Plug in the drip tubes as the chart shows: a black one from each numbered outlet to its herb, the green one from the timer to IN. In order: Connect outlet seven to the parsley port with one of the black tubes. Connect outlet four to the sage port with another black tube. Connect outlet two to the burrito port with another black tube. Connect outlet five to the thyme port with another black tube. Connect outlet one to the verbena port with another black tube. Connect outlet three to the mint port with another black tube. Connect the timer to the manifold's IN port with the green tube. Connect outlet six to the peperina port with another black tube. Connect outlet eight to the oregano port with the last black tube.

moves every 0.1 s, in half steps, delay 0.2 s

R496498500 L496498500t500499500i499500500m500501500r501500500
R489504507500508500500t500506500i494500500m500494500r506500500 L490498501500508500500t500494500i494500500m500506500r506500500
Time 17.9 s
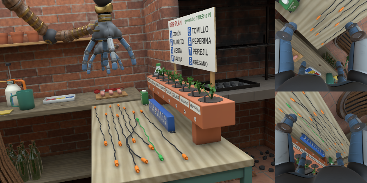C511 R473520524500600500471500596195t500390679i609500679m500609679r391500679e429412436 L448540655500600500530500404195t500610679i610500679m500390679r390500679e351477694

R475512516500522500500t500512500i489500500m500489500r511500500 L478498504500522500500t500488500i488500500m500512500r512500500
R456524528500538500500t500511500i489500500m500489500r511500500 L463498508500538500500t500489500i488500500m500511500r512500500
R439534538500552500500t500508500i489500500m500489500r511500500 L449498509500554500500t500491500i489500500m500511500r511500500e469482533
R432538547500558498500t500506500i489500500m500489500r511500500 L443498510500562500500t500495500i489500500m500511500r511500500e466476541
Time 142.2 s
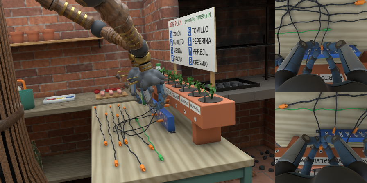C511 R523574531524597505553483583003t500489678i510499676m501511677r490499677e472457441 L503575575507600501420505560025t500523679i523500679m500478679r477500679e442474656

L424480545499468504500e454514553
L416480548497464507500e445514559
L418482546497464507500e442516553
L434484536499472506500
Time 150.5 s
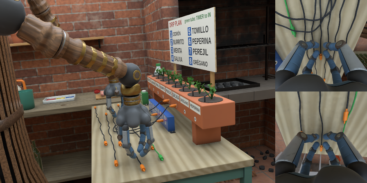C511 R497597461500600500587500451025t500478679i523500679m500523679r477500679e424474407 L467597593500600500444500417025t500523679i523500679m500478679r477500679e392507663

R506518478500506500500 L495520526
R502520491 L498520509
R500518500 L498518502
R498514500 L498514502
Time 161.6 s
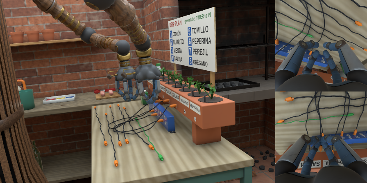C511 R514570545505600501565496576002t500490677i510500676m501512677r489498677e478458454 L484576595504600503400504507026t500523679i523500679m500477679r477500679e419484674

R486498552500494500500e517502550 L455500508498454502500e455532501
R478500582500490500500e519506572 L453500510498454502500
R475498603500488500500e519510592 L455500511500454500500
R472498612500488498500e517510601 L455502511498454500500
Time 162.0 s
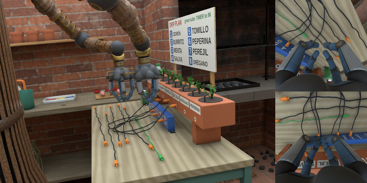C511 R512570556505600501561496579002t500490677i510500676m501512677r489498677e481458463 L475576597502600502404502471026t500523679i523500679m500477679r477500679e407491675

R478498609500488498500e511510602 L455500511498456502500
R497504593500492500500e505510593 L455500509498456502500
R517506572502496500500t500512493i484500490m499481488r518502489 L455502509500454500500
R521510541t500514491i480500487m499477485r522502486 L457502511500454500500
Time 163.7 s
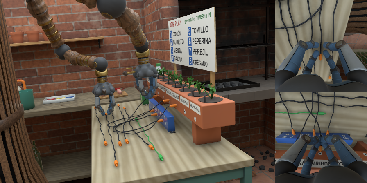C511 R513573585506600501553496584002t500490677i510501676m501512678r489498677e483462492 L449596604500600500445500416026t500523679i523500679m500477679r477500679e374505674

L499500496
R499498496
hold
hold
hold
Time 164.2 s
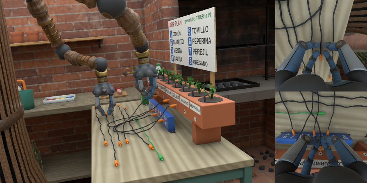C511 R513573585506600501553496584002t500490677i510501676m501512678r489498677e483462492 L449597604500600500445500416026t500523679i523500679m500477679r477500679e374505674

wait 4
R502500498
R508500498
R513500501500498502500
R517500503500496502500
R516502501
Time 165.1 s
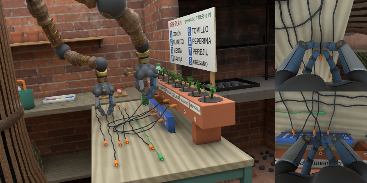C511 R514574585505600501553496585002t500490677i510501676m501512678r489498677e483462493 L449597604500600500445500416026t500523679i523500679m500477679r477500679e374505674

R512502499
R510504500i486499491
R508504500502498498500
R508502500501500496500
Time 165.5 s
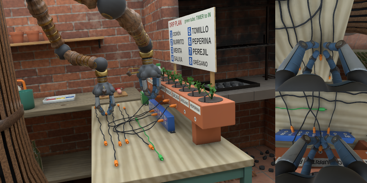C511 R518574586504600501552497585002t500490677i510501676m501512678r489498677e483462495 L449597604500600500445500416026t500523679i523500679m500477679r477500679e374505674

R508500498503500493500
R508498500504500489500e504492499
R512496499503502485500t500513492i482500488m499479486r520502487e504492497
R515494501505502485500t500516490i478500485m499475483r524502484e501498496 L500498498
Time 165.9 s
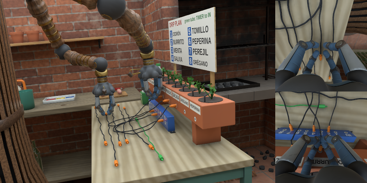C511 R520575586508600502551494586002t500490677i510500676m501511678r489498677e483462494 L449597604500600500445500416026t500523679i523500679m500477679r477500679e374505674

R516498499505502485500t500519487i475500481m499472479r528502480
R520498500505502483500t500522485i471500478m499469476r531503477
R523498501505502483500t500525483i468501475m499466473r534503474
R524496499503502485500t500526481i466501473m498465471r535503472
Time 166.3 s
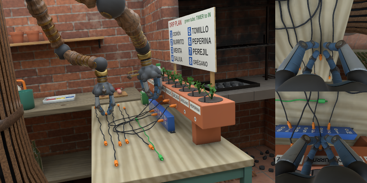C511 R521575587518598505551487585002t500489678i509499676m502510677r490497677e483462492 L449596604500600500445500416026t500523679i523500679m500477679r477500679e375505674

R526496499502502489500
hold
Rt500523484i470502478m498470477r531504477
Rt500520487i475502482m498475482r526504482
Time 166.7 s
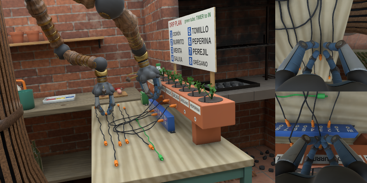C511 R522576587525597506551482584001t500488678i509498676m502509676r490496676e482463492 L449596604500600500445500416026t500523679i523500679m500477679r477500679e375505674

Rt500517490i480502487m498480486r521504486
Rt500513492i485502490m497485490r516504490
Rt500509495i491503494m497491494r510504494
R518494498t500505497i496503498m497497498r504504498
R511494496i496504498
R507492494
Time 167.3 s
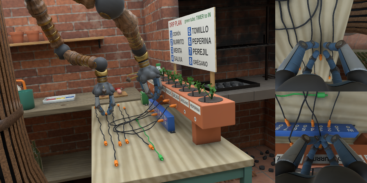C511 R523576587525597506551482584002t500487679i511496677m503509676r490495677e482463492 L449596604500600500445500416026t500523679i523500679m500477679r477500679e375505674

R501492494
R501490496
R505490497m497496498
R512492499
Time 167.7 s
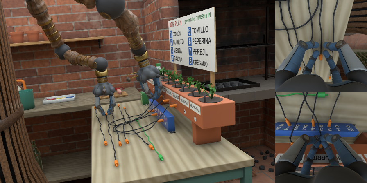C511 R522575587526596506551481584003t500487679i512496677m503510677r488497678e483462490 L449597604500600500445500416026t500523679i523500679m500477679r477500679e375505674

R516494501
R518494500
R518496500t500506497i493504497m497495498r506504497e504492509
Rt500507496i492504496m496494497r507504496
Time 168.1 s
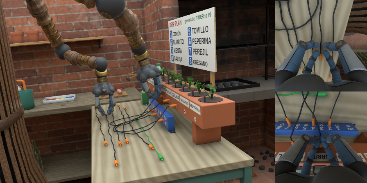C511 R523574587526597506551481584003t500487679i512496678m503510677r489496677e483462490 L449596604500600500445500416026t500523679i523500679m500477679r477500679e375505674

Rt500508496i491504495r508505496
Rt500509495i489504494m496493495r509505495
Rt500510495i488504493m496492495r511505494
Rt500511494m496491494r512505493
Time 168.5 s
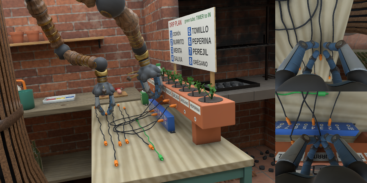C511 R523574587525597506551482584002t500486679i512496678m504509676r489495677e483461491 L449596604500600500445500416026t500523679i523500679m500477679r477500679e375505674

R506496499501500496500i487504492m496489494r513505493
R497496496t500512494i486504492r513504493
R495496497t500507496i492504495m496495496r508504495
R497498496t500497499i503503499m497505500r497504499
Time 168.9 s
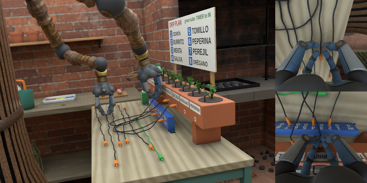C511 R523574587526596506551481584002t500487679i512496677m503509677r489496677e483461490 L449597604500600500445500416026t500523679i523500679m500477679r477500679e375505674

Rt500490500i510503501m498512502r489503501
Rt500489501i512503502m498512502r489503502
Rm497511503r490503503
R498496498t500498500i504500501r494502502
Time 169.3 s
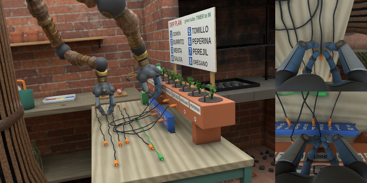C511 R523574586527596506551481584014t500482678i517499677m502515677r485497676e483461490 L449597604500600500445500416026t500523679i523500679m500477679r477500679e375505674

R493486497m500502501r498500501
R489476496
R478472494499502504500
R472474494498502511500
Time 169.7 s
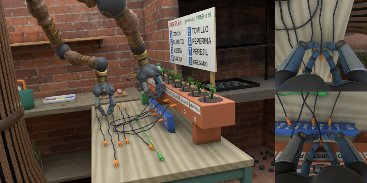C511 R522572586527596506551480584026t500477679i523500679m500523679r477500679e484460488 L449597604500600500445500416026t500523679i523500679m500477679r477500679e375505674

R472486494497502513500
R474498495497504513500e502496512
R483502497498502509500
R494500499
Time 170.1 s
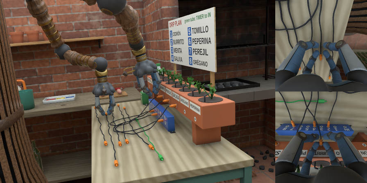C511 R517568585520598504554486583026t500477679i523500679m500523679r477500679e484459488 L449597604500600500445500416026t500523679i523500679m500477679r477500679e375505674

hold
hold
R504502497t500498500i502500500m500502499r498500499
R510506498
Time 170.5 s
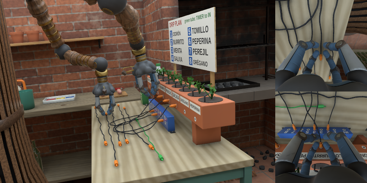C511 R515569585517598503554488583026t500477679i523500679m500523679r477500679e484459488 L449597604500600500445500416026t500523679i523500679m500477679r477500679e375505674

R516510501500502502500r498500500
R521514502
R516516501
R508516500
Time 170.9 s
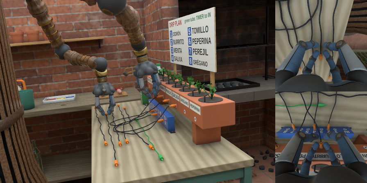C511 R518571586516599503555488583030t500475678i525500679m500525678r475500679e484460490 L449597604500600500445500416026t500523679i523500679m500477679r477500679e375505674

R504512499
R502508498
R497504496
hold
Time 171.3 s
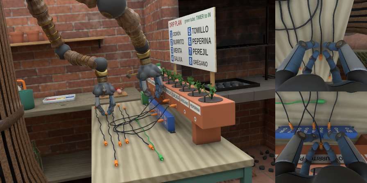C511 R521574586516599503555488583030t500475678i525500679m500525678r475500679e483462492 L449597604500600500445500416026t500523679i523500679m500477679r477500679e374505674

hold
Rt500502500i497500500m500498500r503500500
Rt500508500i492500500m500493500r509500500
Rt500510500i489500500m500489500r511500500
Rt500502499i496500498m500497499r504500498
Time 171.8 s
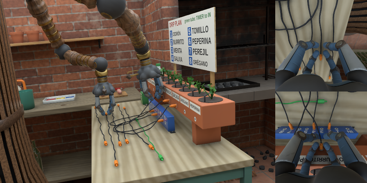C511 R521575586517599503555488583028t500477679i524500679m500524678r476500679e483462492 L449597604500600500445500416026t500523679i523500679m500477679r477500679e374505674

Rt500505497i490500495m500491496r510500495
Rt500503500i497500500m500497500r503500500
Rt500502499i497500499m500497499r503500499
Rt500503498i494500497m500494497r506500497
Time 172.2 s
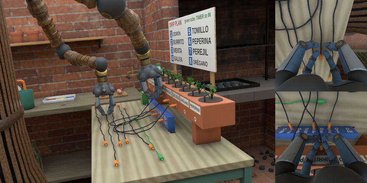C511 R521575586517599503555488583011t500484677i513500676m500515677r486500677e483462492 L449597604500600500445500416026t500523679i523500679m500477679r477500679e375505674

Rt500508496i488500493m500488493r513500493
hold
Rt500505499i493500497m499492496r508501496
R498498498t500503499i496500498m499495498r505501497
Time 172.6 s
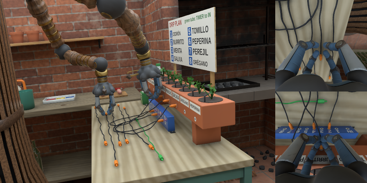C511 R521575586517599503555488583003t500488676i509500675m501511676r490499676e483462492 L449597604500600500445500416026t500523679i523500679m500477679r477500679e375505674

Rt500504498i494500497m499493497r507500496
Rt500499502i504500503m500503503r497500503
Rt500499501i502500502m500501501r499500501
Rt500504498i496500498m500496497r505500497
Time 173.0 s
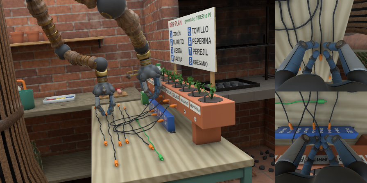C511 R521575586517599503555488583005t500488677i510500676m500512677r490500677e483462492 L449597604500600500445500416026t500523679i523500679m500477679r477500679e375505674

Rt500505500i497500501m500497501r503500501
hold
Rt500505500i497500501m500497501r503500501
Rt500508498i493500500m500494499r507500501
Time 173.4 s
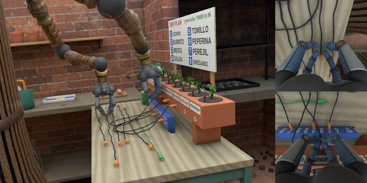C511 R521575586517599503555488583006t500487680i511500679m500513679r489500679e483462492 L449597604500600500445500416026t500523679i523500679m500477679r477500679e375505674

Rt500508498i492500501m500493499r508500501
Rt500510499i491500499m500491500r509500499
Rt500511498i491500497m500490499
Rt500512496i490500496m501490497r508500496
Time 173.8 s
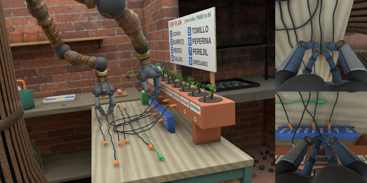C511 R520574586517599503555488583004t500488682i511500684m500512681r491500683e483462492 L449597604500600500445500416026t500523679i523500679m500477679r477500679e375505674

Rt500514492i483500492m501485493r515499493
Rt500518490i476500488m501479489r522499489
Rt500519489i474500486m501477487r524499487
R502502498t500526485i465500479m501468480r534499480
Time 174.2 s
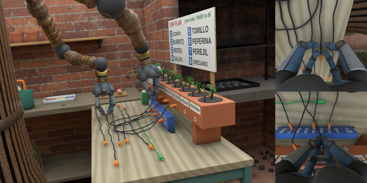C511 R520574586517599503555488583001t500489684i510500684m499510683r491501683e483462492 L449597604500600500445500416026t500523679i523500679m500477679r477500679e375505674

R504502499500500498500t500535477i452500466m500455466r547499466
R506502499501500496500t500538474i448500461m500451461r551500461
R510504500503500493500i448500460
R515502501502500491500t500538473
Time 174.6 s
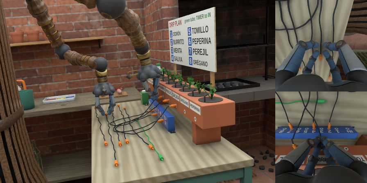C511 R521575586517598503555488583000t500490683i509500683m500509683r494501682e483462492 L449597604500600500445500416026t500523679i523500679m500477679r477500679e375505674

R519500502502500489500
R523500503501500487500
R525498501502500489500t500539473e504492507
R525498501502500491500e503494505
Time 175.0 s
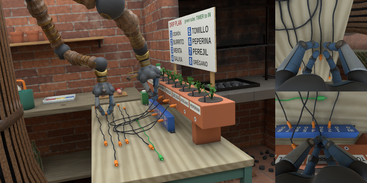C511 R522575587522597504554484583000t500488684i509498684m502508682r495499681e482463492 L449596604500600500445500416026t500523679i523500679m500477679r477500679e375505674

hold
hold
hold
hold
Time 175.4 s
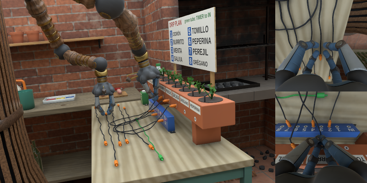C511 R523576587525597505553482583001t500487684i509496683m504508682r495498681e483462492 L449596604500600500445500416026t500523679i523500679m500477679r477500679e375505674

Rt500509496i494503497m496497498r502503499
Rt500506495i497502495m496499496r498503497
Rt500506495m495499496r498504497
Rr499506496
Rt500510494i492502494m493494496r504507495
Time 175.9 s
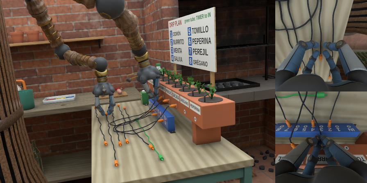C511 R523576587525597505554482583006t500484684i512496683m504510682r493496682e483462493 L449596604500600500445500416026t500523679i523500679m500477679r477500679e375505674

Rt500511494i490502494m493493496r506508496
R510492498
R500492498502500498500t500510495i491501495r505509496
R491492498t500508496i492501496m494494497r504508497
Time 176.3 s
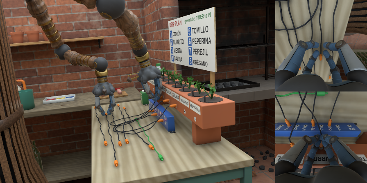C511 R524576587525597505554482583006t500484682i511496681m506510680r491495679e483462492 L449597604500600500445500416026t500523679i523500679m500477679r477500679e375505674

R487492497500500498500t500501497i500501498m494501498r497508498
R489494498t500492498i509501499m494511499r488506500
R494496499t500484500i514500499m495514499r484505500
Rt500489499m497513500r485503501
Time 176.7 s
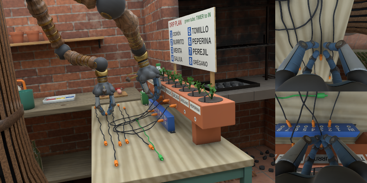C511 R522575586525597505554482583007t500485681i511497680m502512680r489500678e483462491 L449597604500600500445500416026t500523679i523500679m500477679r477500679e375505674

Rt500496499i507501500m498510501r488502502
Rm500503500r497499501
Rt500502500m501499500r501498500
R495496497i500501500
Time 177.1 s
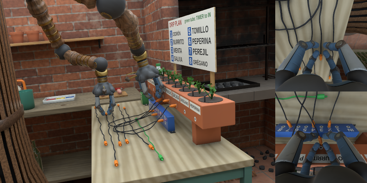C511 R521575587526597505553482583033t500474679i524498679m499526679r474503679e483462491 L449597604500600500445500416026t500523679i523500679m500477679r477500679e375505674

R491492496500500502500t500502500r502499500
R485488495501500504500m500499500r502499500
R478482494499500506500i499501500m500499500
R478480494499500506500
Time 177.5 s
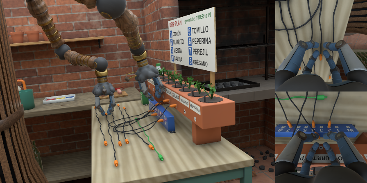C511 R520574586525597505554482583029t500476679i524499679m499524679r475501679e483462490 L449597604500600500445500416026t500523679i523500679m500477679r477500679e374505674

R483482495499500504500
R487488495t500501500m501499500r501499500e505490503
hold
hold
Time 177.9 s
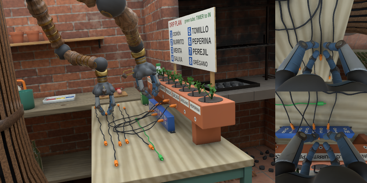C511 R516570586521598504554485583028t500476679i523500679m499523679r477501679e484460488 L449597604500600500445500416026t500523679i523500679m500477679r477500679e374505674

hold
hold
R496502491499492504500
R492508483499484506500
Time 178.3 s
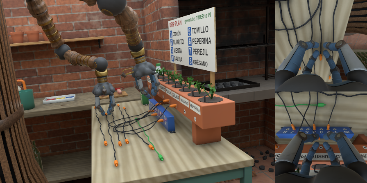C511 R516570586521598504554485583026t500477679i523500679m500523679r477500679e484460488 L449597604500600500445500416026t500523679i523500679m500477679r477500679e375505674

R490514473498476509500
R489520466496468511500
R488522462496464511500
R488522462496466511500e501496487
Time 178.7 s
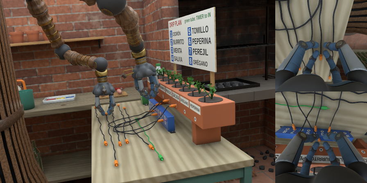C511 R514573582515599505542489590026t500477679i523500679m500523679r477500679e484460485 L449597604500600500445500416026t500523679i523500679m500477679r477500679e374505674

R490516471496474509500
R494510481497482507500
R496504491499490504500
hold
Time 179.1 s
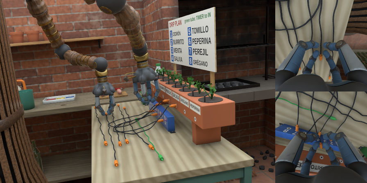C511 R512577575507600504521494598026t500477679i523500679m500523679r477500679e484459482 L449597604500600500445500416026t500523679i523500679m500477679r477500679e374505674

hold
R505502503500500498500t500501500
R511510506501496496500t500504498i495500498m500495498r504500498
R519516510501494496500t500501499i499500500m500499500r501500500
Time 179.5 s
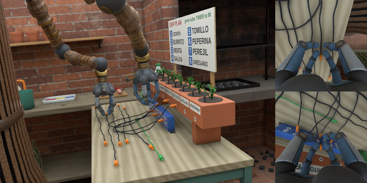C511 R512578574506600504518495598026t500477679i523500679m500523679r477500679e484459482 L449597604500600500445500416026t500523679i523500679m500477679r477500679e374505674

R521520512501494496500
R517520511t500499501
R509518504502498498500
R502514502
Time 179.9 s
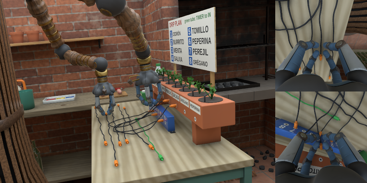C511 R517582577508600505514494599023t500479678i521500678m500521678r479500678e483462487 L449597604500600500445500416026t500523679i523500679m500477679r477500679e375505674

R500510498
hold
R496504499r498501502
Rr497500502
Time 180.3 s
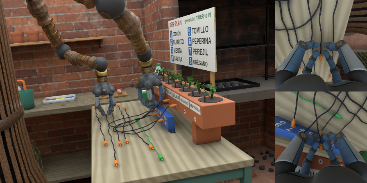C511 R518585577509599506514493599023t500478679i522500678m500521678r480500677e482463487 L449596604500600500445500416026t500523679i523500679m500477679r477500679e375505674

Rt500505500i496500501m500496501r502500502
hold
Rt500505500i495500500m500495500r502500502
Rr500500501
